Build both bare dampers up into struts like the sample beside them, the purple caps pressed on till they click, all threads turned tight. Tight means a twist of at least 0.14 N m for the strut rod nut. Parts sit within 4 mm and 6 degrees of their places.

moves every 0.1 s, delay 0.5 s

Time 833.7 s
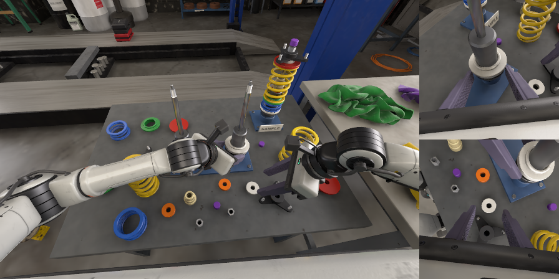C552 R541625302465592517545500589061e629563252 L519624330548571552573500432072e415586276 E497552

R498500499 L486481486
R486500496501497501500 L480472479499500501500e482487501
R472501493502494503500 L475466475497500503500
R459501490502492505500 L471464475496499504500
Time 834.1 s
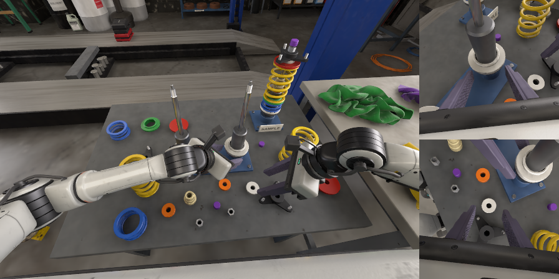C552 R541625302465592517545500589061e630563252 L518626328549571552573500432072e413587274 E497552

R450501486502491506500 L469464476495499504500
R445500485502489506500 L465465480495500504500
R443500485502488507500 L460467485496500504500
R443500485502488508500 L455471494497500503500
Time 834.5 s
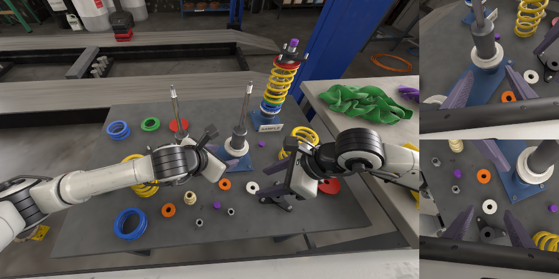C552 R539625301464592517543500590080e629565253 L512619323548571551573500432072e408585274 E497552

R444499485502488508500 L453475502498501502500
R444498485501488508500 L452479509
R444498485501488508500 L451483514501501499500
R444498484501490508500 L451488519502501497500
